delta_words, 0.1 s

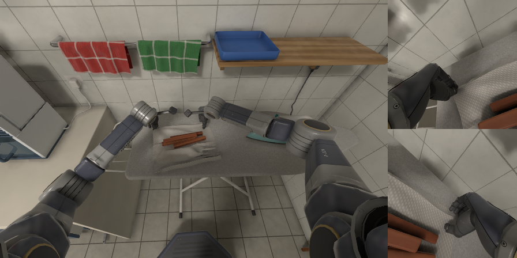R 46 600 540, 0 100 0, -17 0 98, 35, tips 15 22 124, 21 72 126, 4 72 125, -12 73 121, -28 74 109. L -187 569 497, -2 100 5, 26 5 -96, 0, tips 13 -40 125, 21 -49 125, 3 -48 125, -13 -47 122, -28 -49 109. Base. Camera 1494, 0 77 64, 100 0 0

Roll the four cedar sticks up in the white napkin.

R down 4 near 1 tipaway 0 close 8t500504500i500495500m501496500r500495500l500494500 L away 1t506469485i499515493m501508496r500500500l500500500 B500500500
